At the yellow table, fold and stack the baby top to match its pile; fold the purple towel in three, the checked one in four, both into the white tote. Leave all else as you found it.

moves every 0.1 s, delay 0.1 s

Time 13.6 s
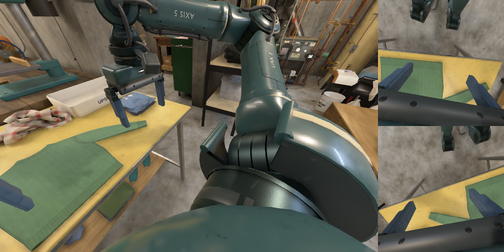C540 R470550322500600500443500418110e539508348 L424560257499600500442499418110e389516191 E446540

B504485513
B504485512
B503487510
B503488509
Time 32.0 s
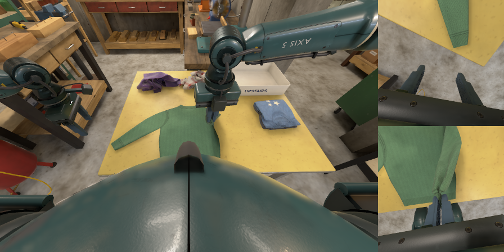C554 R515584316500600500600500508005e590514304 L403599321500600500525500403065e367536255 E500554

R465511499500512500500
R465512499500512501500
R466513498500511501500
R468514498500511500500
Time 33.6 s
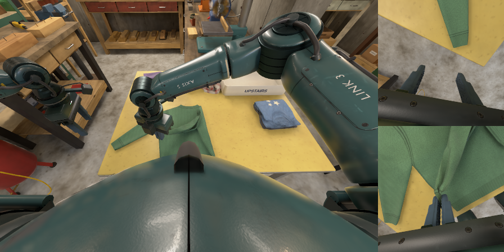C554 R472608313500600500594500465005e542528313 L403599321500600500525500403065e367536255 E500554

hold
hold
R502503498500499500500
R505507494
R510512490499497500500
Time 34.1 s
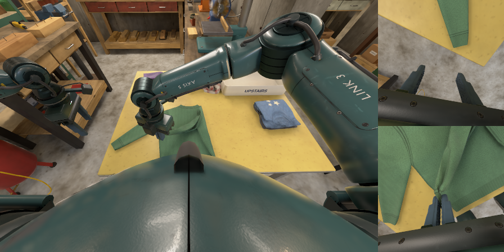C554 R472609313500600500594500466005e543528313 L403599321500600500525500403065e367536255 E500554

R514514487499496500500
R517512486500494500500
R519509485500493500500
R520506486500493500500e513495501
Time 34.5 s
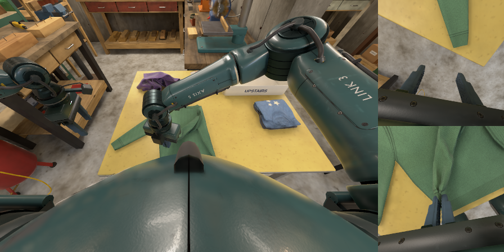C554 R479614307500600500596500473005e547529314 L403599321500600500525500403065e367536255 E500554

R522505487500493500500
R523505488500492500500
R523507489500492500500
R523508490500492500500
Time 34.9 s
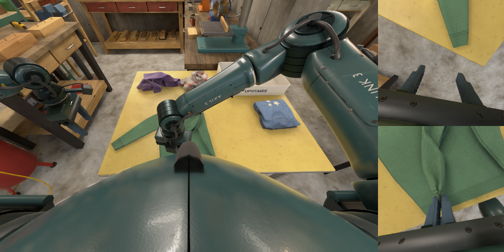C554 R488617302500600500599500484005e553528314 L403599321500600500525500403065e367536255 E500554

R522509491499491499500
R523509492500491499500
R522510493500492500500
R517508495500494500500
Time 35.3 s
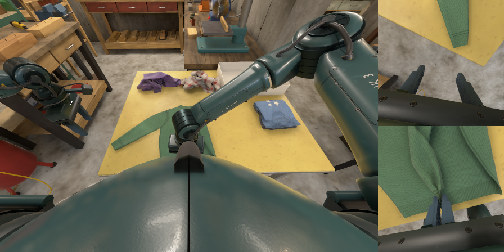C554 R498621298500600500600500497005e560528314 L403599321500600500525500403065e367536255 E500554

R511506497500496500500
R505503499
R502501499
hold
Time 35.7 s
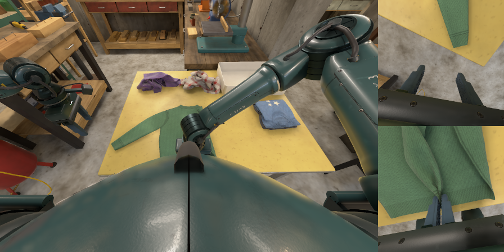C554 R503623297500600500600500502005e564529314 L403599321500600500525500403065e367536255 E500554

R500500500
R500500501500499500515
hold
R500500500
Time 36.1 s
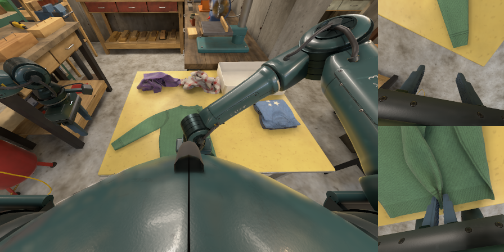C554 R503623297500600500600500503015e564529314 L403599321500600500525500403065e367536255 E500554

hold
R500500500500500500518
hold
R500499500500500500519
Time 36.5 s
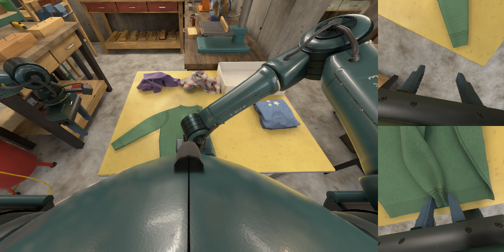C554 R503623297500600500600500503033e565529314 L403599321500600500525500403065e367536255 E500554

R500498500
R500497500
R500491500
R501484500
